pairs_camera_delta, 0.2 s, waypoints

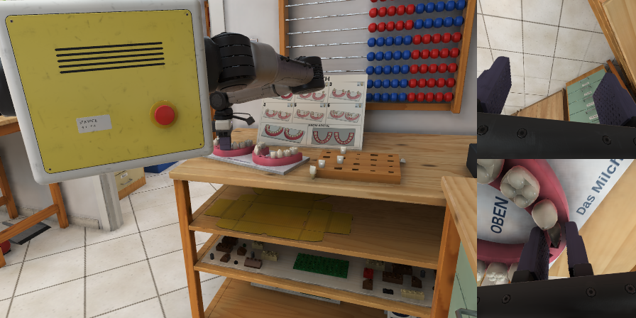R -48 -51 1277, 6 94 32, -7 33 -94, 22. L -399 -261 1016, 7 94 32, 93 -17 32, 94. Base. Camera 1196, -6 -94 -32

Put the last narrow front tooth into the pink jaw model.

R: position x=-2 y=-27 z=-10 | base forward=+0 left=+0 turn_left=+0.0
